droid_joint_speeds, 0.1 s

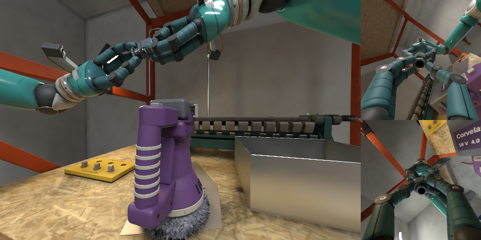R joints 82 49 -34 107 102 -53 -154, 452 57 1251, 16 92 -35, -58 -20 -79, 19, tips 0 -19 145, 12 15 146, -12 19 146. L joints 85 72 -81 93 34 69 96, 456 102 1233, -16 -92 35, -55 -21 -81, 18, tips 0 18 144, 12 -19 147, -12 -16 146. Torso joints 479. Base. Camera 198 1 1105, 100 1 -1, 1 -100 0

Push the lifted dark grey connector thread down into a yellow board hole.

[0.02, -0.02, 0.00, -0.03, 0.03, -0.04, -0.14, 0.96, 0.000, 0.000, 0.000, 0.000, 0.000, 0.000, 0.000, 0.000, 0.000, -0.01, 0.01, -0.01, 0.00, 0.02, 0.01, 0.12, 0.97, 0.000, 0.000, 0.000, 0.000, 0.000, 0.000, 0.000, 0.000, 0.000, 0.000, 0.000, 0.000, 0.00]
